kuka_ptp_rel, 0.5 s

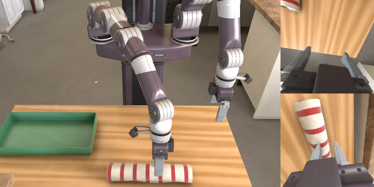R joints -26 77 4 41 -9 44 -58, 625 58 938, 25 0 -97, 97 -1 25, 37. L joints 14 32 9 110 0 29 -105, 426 282 1036, 1 0 -100, -100 1 -1, 94. Torso joints 825. Base. Camera 1166 -6 1705, -78 0 -63, -1 100 1

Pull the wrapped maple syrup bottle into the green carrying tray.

R: PTP_REL {A1 -0.05, A2 -5.82, A3 1.28, A4 4.78, A5 2.19, A6 2.51, A7 -2.06}
R: GRIP(76.8)
L: PTP_REL {A1 0.00, A2 -0.20, A3 0.05, A4 0.23, A5 0.00, A6 -0.13, A7 0.00}
